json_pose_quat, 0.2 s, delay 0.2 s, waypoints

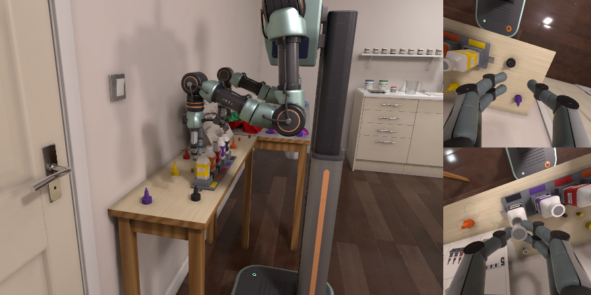R 346 -242 178, 0 0 -100, 26 97 0, 11, tips 0 -14 145, 12 14 146, -12 14 146. L 327 255 182, 0 0 -100, -22 98 0, 34, tips 0 26 145, 12 -25 146, -12 -25 146. Base. Camera -4 1243 513, 23 -93 -28, -97 -24 2
{"right": {"position": [0.346, -0.242, 0.178], "rotation": [0.000, -0.130, -0.991, 0.000], "gripper": 0.011, "thumb": [0.000, -0.014, 0.145], "index": [0.012, 0.014, 0.146], "middle": [-0.012, 0.014, 0.146]}, "left": {"position": [0.327, 0.255, 0.182], "rotation": [0.002, 0.110, -0.994, 0.002], "gripper": 0.034, "thumb": [0.000, 0.026, 0.145], "index": [0.012, -0.025, 0.146], "middle": [-0.012, -0.025, 0.146]}, "base": [0.000, 0.000, 0.000]}

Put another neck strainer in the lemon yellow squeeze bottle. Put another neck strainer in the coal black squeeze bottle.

{"right": {"position": [0.347, -0.244, 0.177], "rotation": [-0.001, -0.134, -0.991, 0.002], "gripper": 0.000, "thumb": [0.000, -0.006, 0.141], "index": [0.012, 0.007, 0.143], "middle": [-0.012, 0.008, 0.144]}, "left": {"position": [0.328, 0.253, 0.183], "rotation": [-0.004, 0.110, -0.994, 0.001], "middle": [-0.012, -0.026, 0.146]}, "base": [0.000, -0.002, 0.000]}
